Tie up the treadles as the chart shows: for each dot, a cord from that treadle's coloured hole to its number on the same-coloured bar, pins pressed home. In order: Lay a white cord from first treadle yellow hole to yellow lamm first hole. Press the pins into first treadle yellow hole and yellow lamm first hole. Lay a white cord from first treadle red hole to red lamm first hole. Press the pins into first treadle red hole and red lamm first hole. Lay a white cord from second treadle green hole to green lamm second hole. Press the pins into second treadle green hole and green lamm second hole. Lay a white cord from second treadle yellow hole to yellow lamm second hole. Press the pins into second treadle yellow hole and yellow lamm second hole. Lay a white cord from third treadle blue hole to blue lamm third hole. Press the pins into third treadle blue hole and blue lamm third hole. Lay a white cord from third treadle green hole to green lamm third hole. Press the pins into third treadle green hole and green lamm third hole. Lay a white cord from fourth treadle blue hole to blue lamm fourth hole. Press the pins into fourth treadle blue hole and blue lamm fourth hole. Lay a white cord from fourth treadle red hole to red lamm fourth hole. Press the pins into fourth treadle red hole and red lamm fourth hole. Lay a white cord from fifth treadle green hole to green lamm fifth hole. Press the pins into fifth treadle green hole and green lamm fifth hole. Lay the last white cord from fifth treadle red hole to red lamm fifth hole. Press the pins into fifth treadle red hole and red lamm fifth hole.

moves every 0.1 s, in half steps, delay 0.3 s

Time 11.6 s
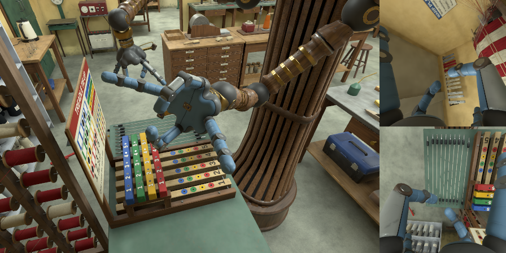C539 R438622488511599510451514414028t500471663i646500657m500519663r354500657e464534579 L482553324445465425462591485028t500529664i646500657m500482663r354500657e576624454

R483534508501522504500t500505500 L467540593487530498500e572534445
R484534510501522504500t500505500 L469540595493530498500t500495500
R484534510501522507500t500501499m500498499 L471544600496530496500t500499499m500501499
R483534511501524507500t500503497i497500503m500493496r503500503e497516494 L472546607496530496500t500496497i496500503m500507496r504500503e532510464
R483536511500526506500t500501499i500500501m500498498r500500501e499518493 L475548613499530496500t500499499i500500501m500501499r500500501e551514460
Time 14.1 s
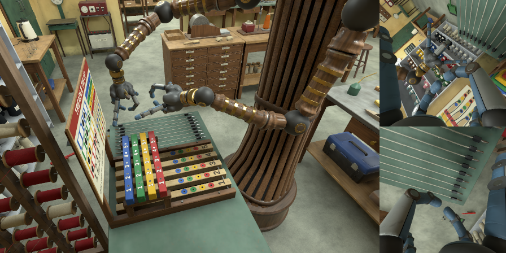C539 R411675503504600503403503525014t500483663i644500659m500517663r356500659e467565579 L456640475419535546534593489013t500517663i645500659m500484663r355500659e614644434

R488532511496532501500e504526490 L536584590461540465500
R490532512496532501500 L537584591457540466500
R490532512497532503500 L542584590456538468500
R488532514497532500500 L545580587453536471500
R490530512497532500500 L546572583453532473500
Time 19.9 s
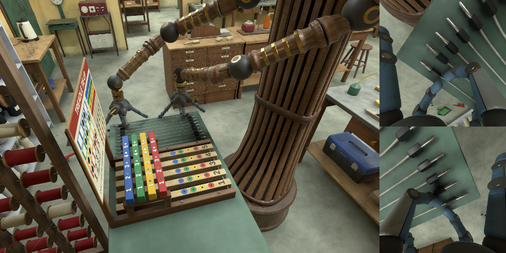C539 R399709512501600494450506586012t500483663i644500659m500515661r356500659e473589570 L487709536501600494521494402011t500516662i645500659m500486661r355500659e557599475

Rt500505500m500498502 Lt500496501m500502503
Rm500497501 Lt500495500m500503502
Rt500505500m500496501 Lt500495500
Rt500504501m500497502 Lt500496501m501502502
Rt500504501m500498502 Lt500497502m500502503
Rt500504501m500497502 Lt500497502
Rt500504500 Lt500496501m500503502
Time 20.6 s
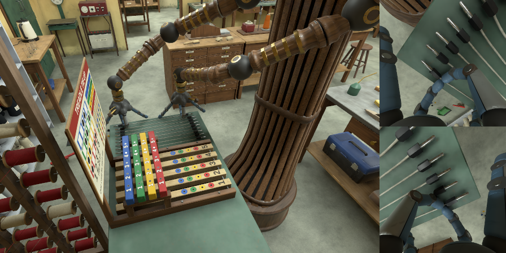C539 R399709512501600494449506586000t500490662i643500660m500510661r357500660e473589570 L487709536501600494521494402000t500510661i645500659m500490660r355500659e557599475

Rt500505500m500496501 Lt500498499m500502499
Rt500505496i501500499m500494495r499500499 Lt500493495i498500502m500510493r502500502
Rt500510492i498500502m500486489r502500502 Lt500489490i494500505m500517486r506500505
Rt500514488i494500505m500480483r506500505 Lt500487490i490500508m500519485r510500508
Ri492500506r508500506 L506508497i491500507r509500507
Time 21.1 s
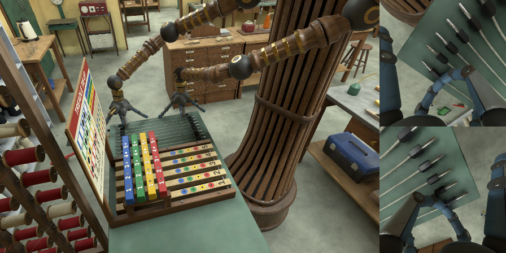C539 R399709512501600494449506586000t500493664i643500660m500509663r357500660e473588570 L487709536501600494521494402000t500508663i645500659m500491662r355500659e557599474

R504502502t500513489i491500506r509500506 L506502497i492500506r508500506
R504494502i494500505r506500504 L506496497i492500505r508500506
R508476500500498503500i498500501r503499502 L507482496500498500500i492500505r508500506
R514454498501496504500i501500499 L510464496501494501500i493500504r508500506
R526434498503490506500i499500501r498499499e496462542 L514448495503488503500i492500504r508500505
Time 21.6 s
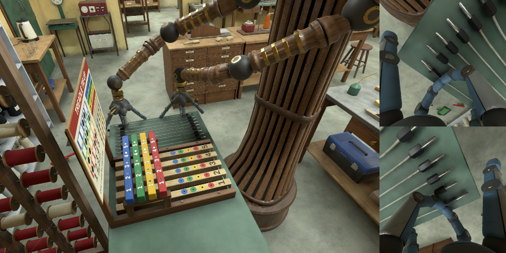C539 R399709512502600494449506586000t500493663i630500670m500508662r369501670e473589570 L487709536501600494521494402000t500507662i634500668m500492662r362500664e557599474

R538422497501484507500t500512490i495500503m500482486e499454554 L520442492504480504500i493500504r505500503e489492447
R550416497503480509500t500513489i495500503m500481484e501450559 L524442488503474506500i493500503e493496443
R557412496503478509500i498500501e503446558 L527440485503472506500i494500503r504500502e499502443
R560410496504476510500i498500501e504444554 L529442484504470507500r504500502e504506446
R558410494503474511500i498500501e506442547 L529442484503468509500i497500501r504500502e505504453
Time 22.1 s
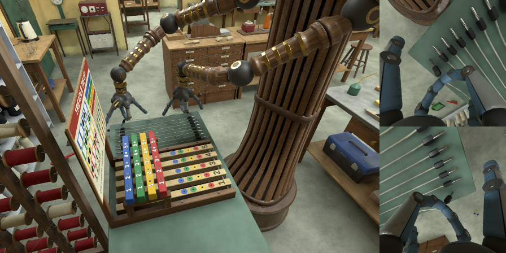C539 R405694512496600495441502581000t500493663i627500672m500508663r372500672e473580582 L490697535498600496533497406000t500507663i622500674m500492662r373500672e555599461

R557420493503476509500e506448538 L527448485501470507500r504500502
R550432497503480506500i497500501e505458528 L524456488503474506500r504500502
R534450498501486504500 L517468492503482503500r504500502
R520470498501492501500i497500501 L511482495500490500500r503500501
R510486499i496500502 L506492497r503500501
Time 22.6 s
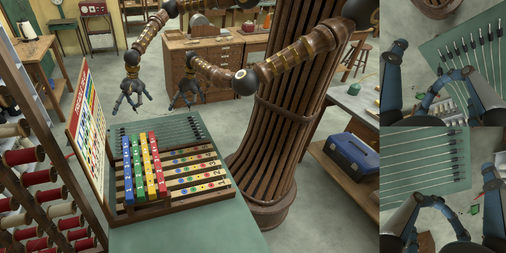C539 R420670510486599496425492565000t500493663i623500674m500508663r371500671e475563598 L497682531490600497558503419000t500507663i616500677m500492662r378500675e557601444

Ri495500502 L503496500500498500500r503500501
R503498500500500500500 Lr503500501
Ri497500501
hold
hold
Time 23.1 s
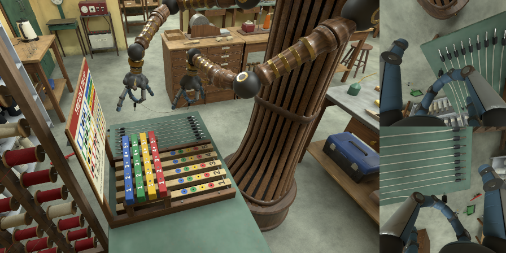C539 R424665510485599496421490561000t500493663i617500676m500508663r371500671e476559601 L498678530490599497564505423000t500507663i616500677m500492662r383500677e558602441

R504494496500498500500 L504498496
R506488489501498501500 L506494489500498500500
R509478478501496501500 L509488478501494501500
R515466464501492501500 L512482464501490504500
R521452447501488504500e478474468 L517474448501486504500
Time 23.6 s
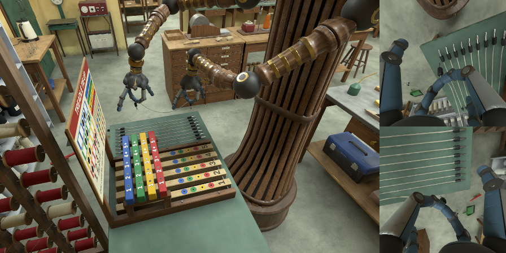C539 R424664509484599496421490561000t500493663i616500677m499508663r371500671e476558602 L499678529490599497564504423000t500507663i616500677m500492662r385500677e558602441

R526442434503486506500e471466455 L521470435504484504500
R527438427504486504500e470468448 L523470426504482504500
R529442420504484504500e470472443 L525472419501480504500
R529452414504484504500e469476433 L525476413501480504500
R531464410504484504500e469486421 L526482409503480506500
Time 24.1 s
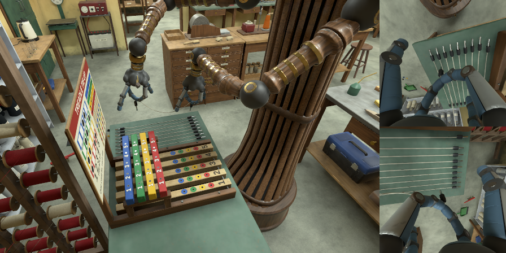C539 R428653496481598496416486552000t500493663i616500677m499508663r371500671e471552595 L502672516486599499573509432000t500507663i616500677m500492662r385500677e563605428

R529474406503484506500e472494419 L526488403504480504500
R531486402503484506500e474500412 L527492400503480503500e561514428
R532492400504484504500e478504405 L529498397501480504500e564514431
R531494399501484504500e481504402 L528498396501478504500e572514434
R532494398501484504500e487506402 L528498396501478504500e577514438
